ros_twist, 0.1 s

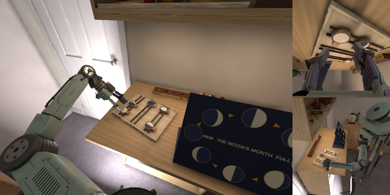R 742 -16 67, -25 -60 -76, 92 -38 0, 58. Base. Camera 239 -23 511, 75 -21 -63, -26 -96 0

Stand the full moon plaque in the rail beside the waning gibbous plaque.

twist: {linear: {x: 0.000, y: 0.003, z: -0.049}, angular: {x: 0.00, y: 0.00, z: 0.00}}
gripper: {position: 0.058}
cmd_vel: {linear: {x: 0.000, y: 0.000}, angular: {z: 0.00}}
